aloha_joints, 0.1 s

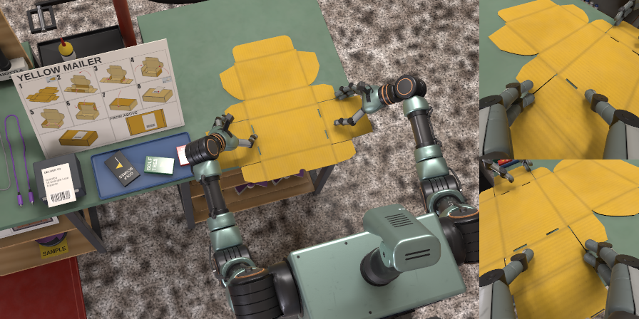R joints 24 17 71 60 -84 22, 593 -212 868, 24 68 -69, 90 -42 -10, 79, tips 0 -49 146, 12 47 147, -12 47 146. L joints 17 1 84 39 -74 41, 605 102 868, 41 -59 -69, -76 -64 10, 79, tips 0 49 145, 12 -47 146, -12 -47 146. Torso joints 751. Base. Camera -58 358 2583, 31 -13 -94, -28 -96 4
[0.293, 0.009, 1.463, 0.677, -1.288, 0.710, 0.62, 0.000, 0.049, 0.145, 0.012, -0.047, 0.146, -0.012, -0.047, 0.146, 0.412, 0.299, 1.237, 1.056, -1.462, 0.377, 0.62, 0.000, -0.049, 0.146, 0.012, 0.047, 0.147, -0.012, 0.047, 0.146, 0.751, 0.000, 0.000, 0.000]

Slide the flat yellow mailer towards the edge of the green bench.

[0.236, 0.009, 1.536, 0.678, -1.311, 0.728, 0.61, 0.000, 0.048, 0.145, 0.012, -0.047, 0.147, -0.012, -0.043, 0.147, 0.369, 0.312, 1.291, 1.071, -1.470, 0.400, 0.62, 0.000, -0.049, 0.145, 0.012, 0.048, 0.147, -0.012, 0.046, 0.147, 0.751, 0.000, 0.000, 0.000]
